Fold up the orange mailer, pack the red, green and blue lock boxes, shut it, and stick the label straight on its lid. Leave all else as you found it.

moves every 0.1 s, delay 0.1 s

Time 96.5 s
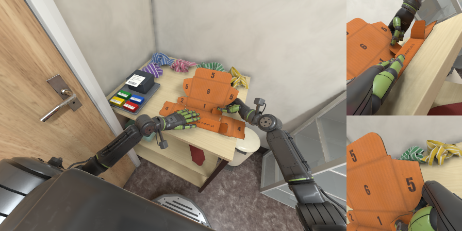C551 R555618364417547532536500593000t516535622i517557623m506544564r490541557l478541552e592606251 L510637341532593518418537456028t556396574i526358598m504347603r482355597l460377585e416617279

R498502502t501509497i501493498m500501499r499501499 Lm507514513
Rm500501499r499501499 Li503507506
Rt500512496i501491497 Li503506505m507513512
R498502501i501490497r500501499 Li503506504
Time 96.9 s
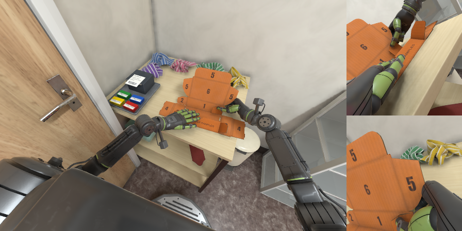C551 R555618365417546532536500593000t516537622i517555622m506545563r490542556l478542551e591606251 L510637341533593518418537456028t556396574i526358599m504348603r482355597l460377585e416617279

Li503505503
Rt501513496i502489496 Li503504503m507513512
Li503506504
Ri502489496 Li503504503m508513513
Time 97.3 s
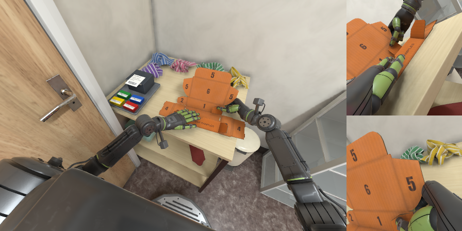C551 R555618365417546532536500593000t517537622i517555623m506545563r490543556l478542551e591606251 L510637341532593518418536456029t556396574i528357596m504346601r482355597l460377585e416617279

Li503503503
Li501505505
L499515495i501501502
L499510495i501502503
L499501495i500506507
L499494493
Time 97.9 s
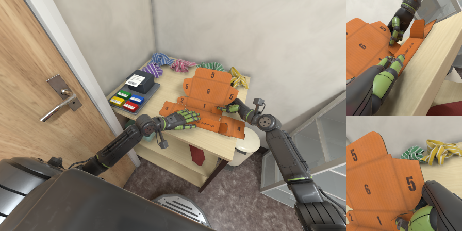C551 R555618365417546532536500593000t517537622i517555623m506545563r490543556l478542551e591606251 L510637341530594517417535456030t556396574i528356595m504345600r482355597l460377585e416617280

L498491490i499504505m507514513
L497490488m505514512
L496489487i498499499
Rt499513495i502488495 L495490486i499496496m503509508
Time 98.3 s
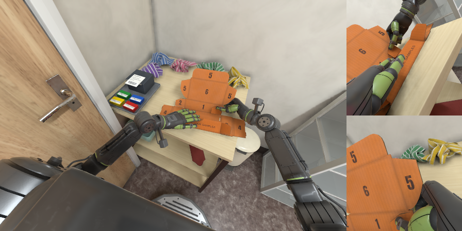C551 R554619364417547531535500594000t517537622i517555623m506545563r490543556l478542551e591606251 L509631337528595514416532456023t556396574i528361602m508354610r482355597l460377585e415616280

R502500499500501500500 L495491485m502507506
L495492486i500497497m502507505
L495493487m501506505
L496491489m500504503
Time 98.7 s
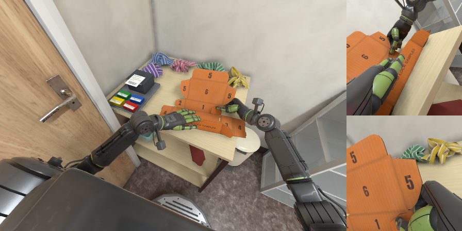C551 R554619364417546531535500594000t517537622i517555623m506545563r490543556l478542551e591606251 L507627333527595514415531456024t556396574i527357597m509356611r482355597l460377585e413616279

L498487492m500501501
L501485496499496501500m497497497
Rt498514496i502486495 L504486500499489502500m496492493
L507486502499484502500m496491491
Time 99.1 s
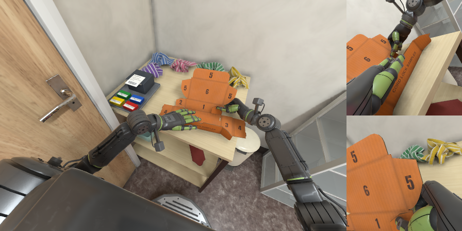C551 R554619364417547531536500593000t517538622i517555623m506545563r490543556l478542551e591606250 L507622330525596514417529452025t556396574i527357597m508355611r482355597l460377585e416617280

L507485502499482502500m498493493
L507486503498483502500
L507486503498483501500e537509502
L507486504499483501500
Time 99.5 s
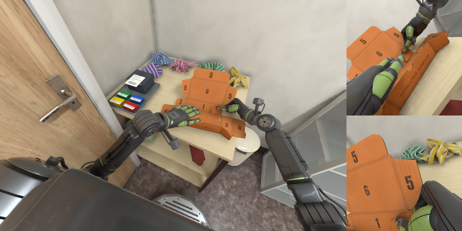C551 R554618364417546531536500593000t517538623i516556624m506545563r490543556l478542551e591606251 L509616332519597517432525431029t556396574i527357597m505347602r482355597l460377585e431622280

R499501499 L507486503499483502500e533502510
L507486503499482502500e527496518
L506486504499483502500e523493522
L505487504499485502500e520492522
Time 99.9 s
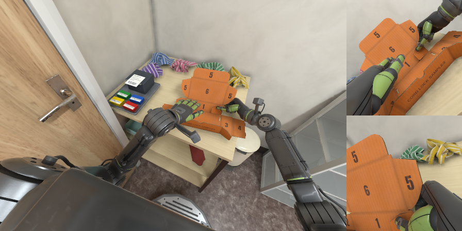C551 R554618364417546531536500593000t517538623i516556624m506545563r490543556l478542551e591606251 L512610334512597519452523415029t556396574i527357597m505347602r482355597l460377585e444621287

L504490502499489501500e516493517
L502494501499493500500e509495510
hold
L500499500
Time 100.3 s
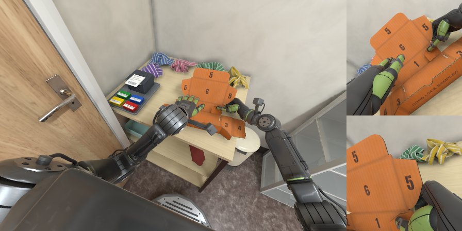C551 R554619364417546531536500593000t517538623i516556624m506545563r490543556l478542551e591606251 L513606335508598519466521408029t556396574i527357597m505347602r482355597l460377585e448619291

Rt497514494
hold
Lt504503501i500502502
L499499499t519522513i499510511m500508507r500510510l501502502
Lt520551532i498523521m501521516r503555523l503523516
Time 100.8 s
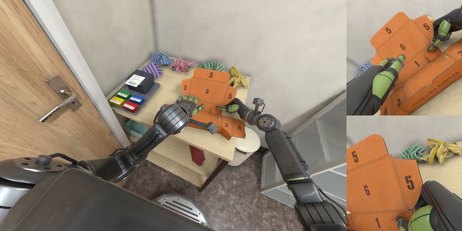C551 R554619364417546531536500593000t517538623i516556624m506545563r490543556l478542551e591606250 L514606335508598519465521409032t562402578i527360601m505349604r482358600l460378586e448619291

Lt496577544i497532523m501537520r506594500l512565512
Lt451589537i498523514m501536514r507586459l517577481
Lt446566519i499515507m501524506r505545448l513553459
Lt458537502l509517464
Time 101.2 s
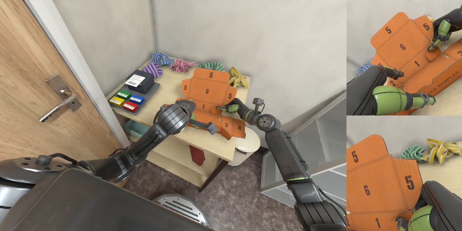C551 R554619364417546532536500593000t517538623i516556624m506545563r490543556l478542551e591606251 L514607335508598519465521409089t535497626i524393624m506391625r490459576l475460575e448619291

Lt482516497m500503501l504501485
Lt491504499i500501501m500503501r500500497
L501500500t496486500i500511500m500513500l501500499
Rt496513495i503485494 L502500501t498489501m500512500l500500499
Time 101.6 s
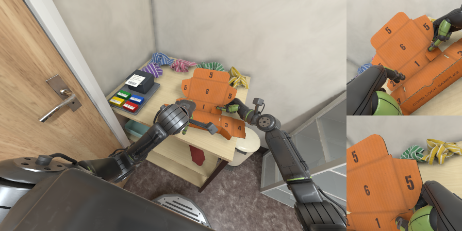C551 R554619364417546532536500593000t517538623i516556624m506545563r490543556l478542551e591606251 L514607335508598519465521409092t515506624i524401626m506398626r490460566l479461560e448619291

L504500503501499500500t500488500i500510500m500511500
L505501504501498500500t500490500i500511500m500512500
L506502504500498500500t500489500i500512500m500512500
L506502505500498500500t500488500i500510500m500512500
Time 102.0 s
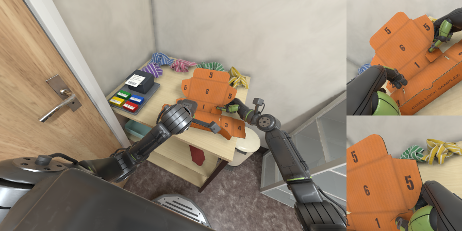C551 R554619364417546532536500593000t517538623i517556624m506545563r490543556l478542551e591606251 L516608337507598520467521408060t515491625i524417626m506415625r490460566l478461560e450618292

L506501505500498500500t500490500i500512500m500512500
L506501504500498500500t500491500i500512500m500512500
L505501504500498500500t500491500i500513500m500512500
L503501503t500490500i500506500m500511500
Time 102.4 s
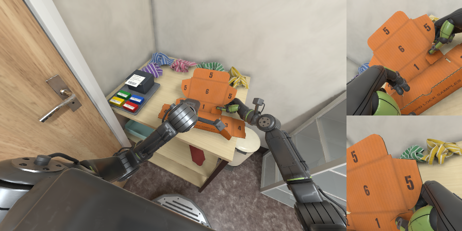C551 R554619364417546532536500593000t517538623i517556624m506545563r490543556l478542551e591606250 L519608338506598520469521407037t515480625i524430626m506428625r490460566l478461560e452618292

L501502501500499500500t500491500i500505500m500506500
L500504500t500495500m500503500
L500506499t500499499m500502499
L499507499t500494498i500504499m500504499r500500499l501500499
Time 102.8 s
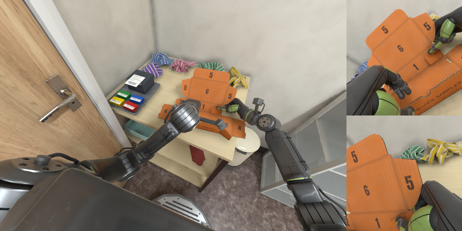C551 R554619364417546532536500593000t517538623i517556624m506545563r490543556l478542551e591606250 L519610339506598520471521407020t515471625i524436626m506436625r490460566l478461560e453618291

L499508500t500499500i500501500m500501500r500499500l501500500
L499508500r500500501
L499508500r500500501
L499509499i500499500m500499500
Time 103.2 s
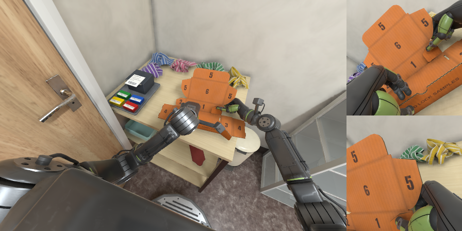C551 R554619364417546532536500593000t517538623i517556624m506545563r490543556l478542551e591606250 L519614339506598520471521407017t515470624i524437626m506438625r490460567l479461560e451619290

L500509499e493501499
L499508500e491499502
L499508500e490499504
L500508499e491499504
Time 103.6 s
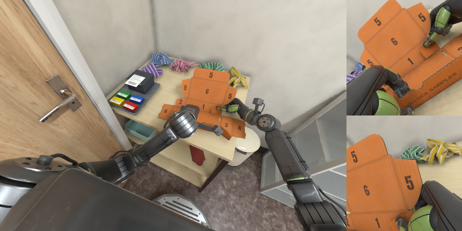C551 R554619364417546532536500593000t517538623i517556624m506545563r490543556l478542551e591606250 L519618339506598520471521407018t515470625i524437626m506437625r490460567l479461560e447619290

L499507500e493499502
L499505500e495500500
L500503499
L500501499
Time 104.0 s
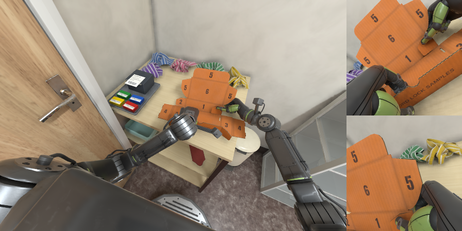C551 R554618364417546532536500593000t517538623i517556624m506545563r490543556l478542551e591606251 L519621339506598520471521407018t515470625i524437626m506437625r490460567l479461560e445619290

hold
Lt500494500i500506500m500505500
hold
Lt500494500i500506500m500505500
Lt500495500i500506500m500505500
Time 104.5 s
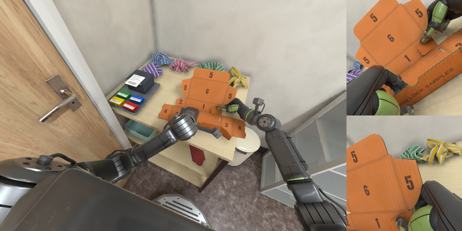C551 R554618364417546532536500593000t517538623i517556624m506545563r490543556l478542551e591606251 L520621339506598520471521407009t515465625i524442626m506441625r490460567l479461560e445619290

Lt500495500i500506500m500505500
Lt500495500m500505500
Lt500497500m500501500
Lt502484493i498510496m499507496r500500498l500500499
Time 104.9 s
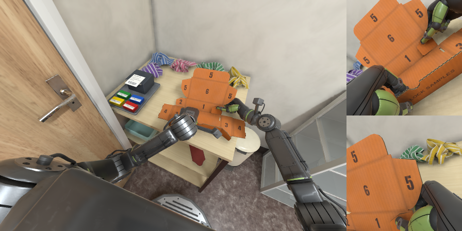C551 R554618364417546532536500593000t517538623i517556624m506545563r490543556l478542551e591606251 L520621339506598520471521407000t515461625i524446626m506446626r490460567l479461560e445619290

Lt504470484i496516492m499513491r500500497l500500497
Lt505462477i494521489m499518489r500500497
Lt505463479i494520490m498516490r500500497l501500497
R498501499500498499500t497509497i501489496 Li493520490m498516491r500500497
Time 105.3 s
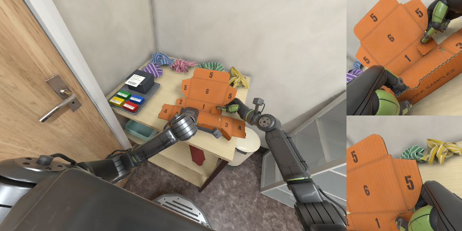C551 R554618364417546532536500593000t517538623i517556624m506545563r490543556l478542551e591606250 L520621339506598520471521407000t515459624i524447626m506447624r490460563l479461557e445619290

R498501499500494499500t499503499i500497499 L499501499r500500497l501499498
R497501499500489500500t500499500i500501500 L499504499i495521490m498517490r500500497l500500498
R498500498500488500500t499497500i500503500 L499505499
R501498498500488500500t499499500i500500499 L499507499r500499497l500500498
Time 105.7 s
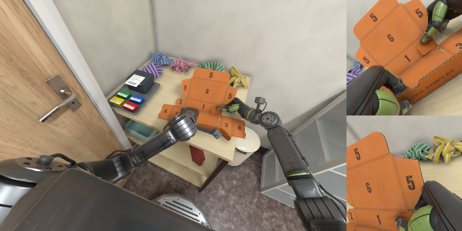C551 R554619364414547521523501597000t517536623i517559625m506545563r490543556l478542551e591603254 L520621339507598520471521407000t515459624i523447626m506447624r490460560l479461554e445619290

R504496498500487500500t499497500i500501500
R506496498500486500500t499492500i500506500m500500502r500499501l500499501
R509497498500486500500t498489501i499509500m500501504r500499502l500500503 Lr499499498l500499499
R510497498501486500500t498490501i498509500m500499506r500498506l501498505
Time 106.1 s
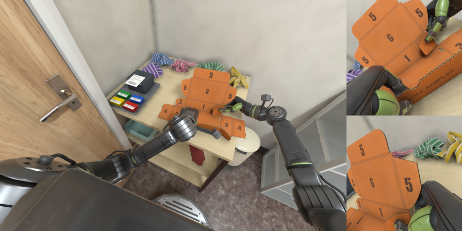C551 R557618362412547503503501600012t516528623i517565625m506545565r490542557l478541552e590598262 L520622339507598521471522407000t515459624i523447626m507447624r490459557l479460552e445619290

R508498498501486500500t499495501i499505500m500500506r500499504l500499503
R506499499500488500500t499499500i499501500m500499505l501498503 Lr500498499l500499499
R502499500500493499500t500501500m500500502r500498503l501499503
Rm500500502r500498503l501499503
